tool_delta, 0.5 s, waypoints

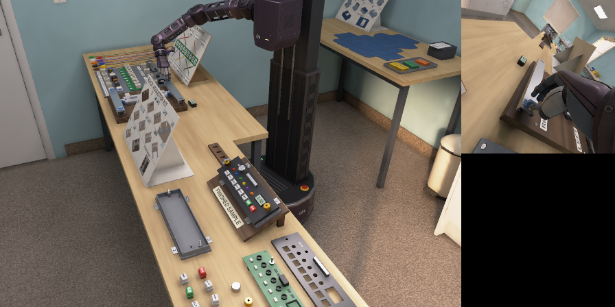R -337 864 2029, 5 99 -16, 32 -17 -93, 14, tips 12 26 104, 20 53 106, 5 53 105, -8 33 53, -18 32 48. Base. Camera 1707, 0 55 83, 100 0 0

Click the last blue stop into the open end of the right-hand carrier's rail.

R500506460500500500501t500500500i500500500m500500500r500501502l500500501 B500500500
